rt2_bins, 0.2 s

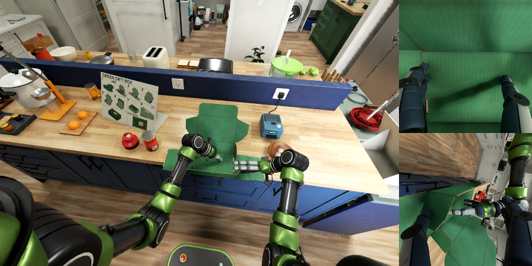R 494 -129 1012, 1 91 -42, -29 40 87, 126, tips 0 -75 146, 12 74 147, -12 74 147. L 585 30 928, 29 1 -96, -6 -100 -3, 126, tips 0 75 146, 12 -74 147, -12 -74 147. Base. Head 8 50. Camera 107 10 1711, 64 9 -77, 14 -99 0

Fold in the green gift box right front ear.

0 133 142 128 130 128 132 0 128 128 128 128 128 128 128 128 128 128 128 128 128 128 128 18 128 128 128 128 128 128 128 128 128 128 128 128 128 128
